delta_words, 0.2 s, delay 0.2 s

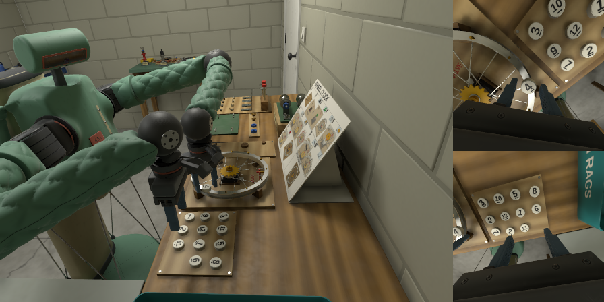R -149 431 499, 0 100 0, -8 0 -100, 62. L -105 501 702, 1 100 0, -91 1 -42, 45. Base. Camera 559, -4 48 88, 100 8 0

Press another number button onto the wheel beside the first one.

R right 11 up 4 away 2 L up 16 away 1 tipaway 0 B500500500
